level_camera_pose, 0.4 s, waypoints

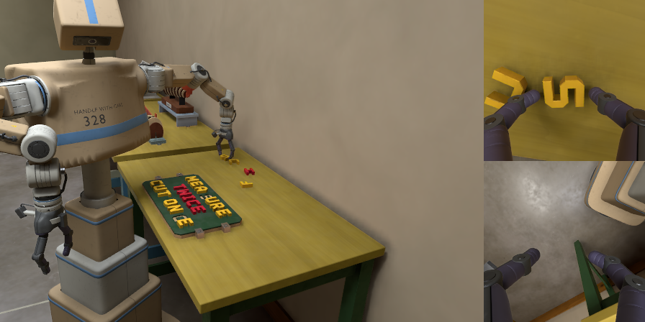R -433 599 816, 0 100 0, 21 0 98, 59, tips 0 -38 146, 0 37 146. L -51 697 1897, 0 100 0, -69 0 72, 59, tips 0 38 146, 0 -38 146. Base. Camera 701, 2 36 93, 100 -5 0
R392650454500600500521500598059t500500500i500500500 L487674724500600500431500572059t500500500i500500500 B500500500

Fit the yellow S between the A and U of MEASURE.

Ri500501500 L487675724500600500430500572050t500495500i500505500
